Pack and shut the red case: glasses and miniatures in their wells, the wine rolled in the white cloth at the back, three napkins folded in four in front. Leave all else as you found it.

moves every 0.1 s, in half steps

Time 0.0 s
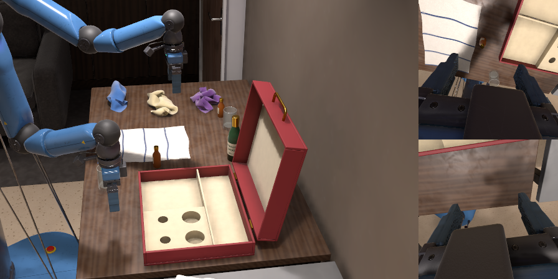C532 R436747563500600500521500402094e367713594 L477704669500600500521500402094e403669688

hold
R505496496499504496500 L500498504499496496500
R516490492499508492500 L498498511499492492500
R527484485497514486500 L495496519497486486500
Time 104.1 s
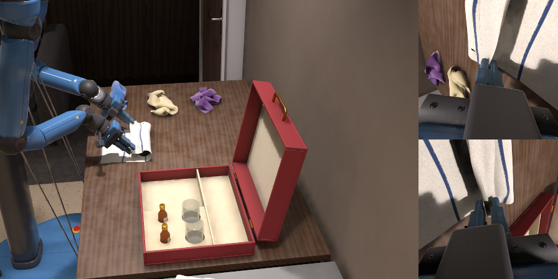C532 R434779681570571509570429509014e348725610 L427779732570571509430571491006e314721756

hold
hold
R500500500500500500508 L498500501500500500510
R497500499
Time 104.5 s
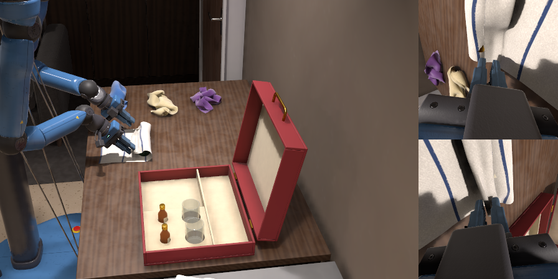C532 R434779681570571509570429509014e348725610 L427779732570571509430571491010e314721756

R496500500500500500512 L496500500500500500514
R496498500 L496498500
R496498500 L496498500
R496500500 L496500500
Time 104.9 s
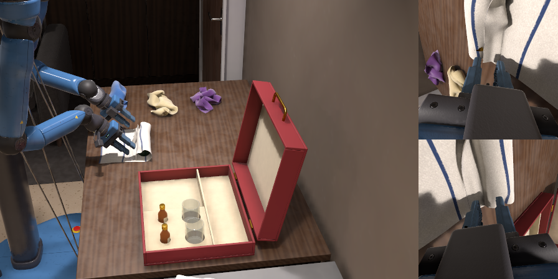C532 R433779681570571509570429508026e348725610 L426779732570571509430571491024e313720757

R496500500 L496502500
R497500499
hold
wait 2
R489490498 L491490499
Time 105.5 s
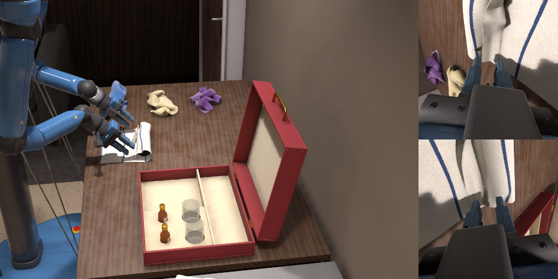C532 R432779681570571509570429509026e348725609 L426779732570571509430571491024e313720757

R478478498 L480480497
R471468496 L471472496
R468462495501500502507 L469466497500500500505
R481466496504506509500 L474468506500500506500
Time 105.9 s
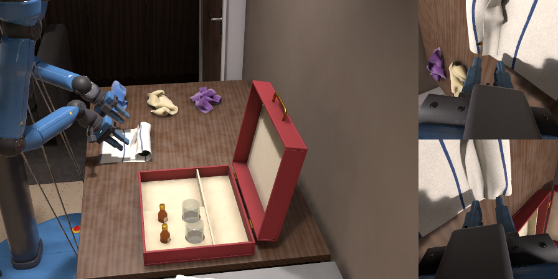C532 R426773680570571509571430508026e349723604 L420774732570571509430570491024e309717763

R501474497505512518514 L482472514499500513512
R514478499505514524500 L493476520497500520500
R521478498506516526515 L499478526498500522509
R523480498508516525500 L502478527499500524500
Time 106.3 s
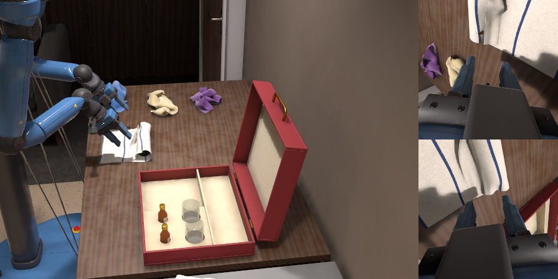C532 R428768679558581505581442498046e348725611 L418768736560580508421560490044e306717756

R521480498507516523507 L502478527497500525507
R521478498505516524500 L503478529497500525500
R522478500505516524507 L503478529497500525508
R523480499506516526500 L503478529497500525500
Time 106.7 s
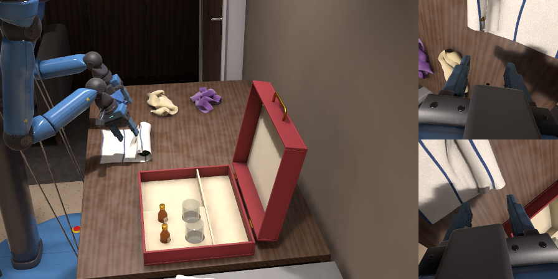C532 R432763679545589504589456487059e352728622 L418764741546589506412546489058e313722744

R522480500506516526507 L501478530497500525508
R522478500505516524500 L501478530497500525500
R521478498507514523503 L502478527499500524503
R516482498505512519500 L502482523499498520500
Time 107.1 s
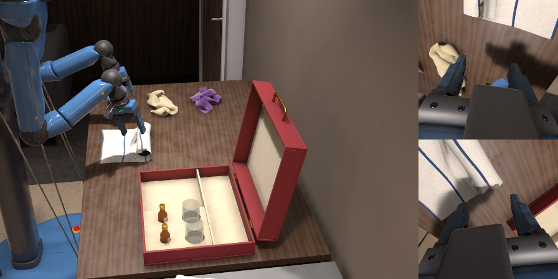C532 R437758679526596504593476473070e361730632 L418758748527596503404527489070e327727739

R511488500502508512500 L499488515499498513500
R504494500500504506500 L498494507499500509500
R500496500
hold
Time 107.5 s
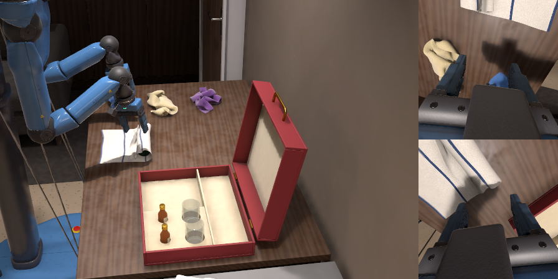C532 R439757679520598505593483469070e366730635 L418757751520598503403520488070e333728739

hold
R504504505500508500500
R508508510501518504500
R510512515502526506500
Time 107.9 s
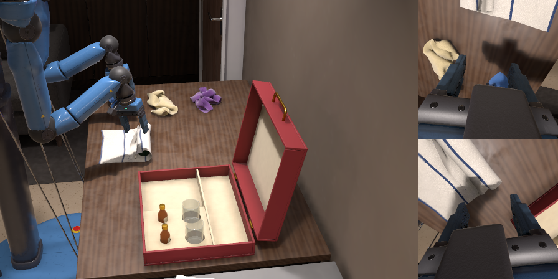C532 R440758680519598504591484463070e367730636 L418757750520598503403520488070e333728739

R514514520502532506500
R515514522502534506500
R513514523502534506500
R512514521502534506500
